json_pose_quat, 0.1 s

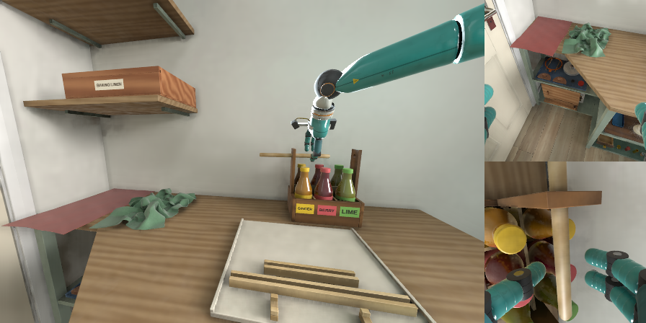R 480 -615 237, 38 -43 -82, 55 -61 58, 36, tips 0 -27 145, 12 26 147, -12 26 146. L 416 295 374, 70 -45 -56, -55 -83 -3, 126, tips 0 75 145, 12 -74 147, -12 -74 147. Base. Head -39 9. Camera 181 -58 300, 77 -61 -16, -62 -78 0
{"right": {"position": [0.480, -0.615, 0.237], "rotation": [0.283, 0.890, 0.341, 0.106], "gripper": 0.036, "thumb": [0.000, -0.027, 0.145], "index": [0.012, 0.026, 0.147], "middle": [-0.012, 0.026, 0.146]}, "left": {"position": [0.416, 0.295, 0.374], "rotation": [0.124, 0.844, -0.261, 0.453], "gripper": 0.126, "thumb": [0.000, 0.075, 0.145], "index": [0.012, -0.074, 0.147], "middle": [-0.012, -0.074, 0.147]}, "base": [0.000, 0.000, 0.000], "head": [-0.672, 0.163]}

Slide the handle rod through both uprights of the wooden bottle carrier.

{"right": {"position": [0.481, -0.618, 0.230], "rotation": [0.284, 0.890, 0.340, 0.106], "index": [0.012, 0.026, 0.146]}, "head": [-0.670, 0.164]}
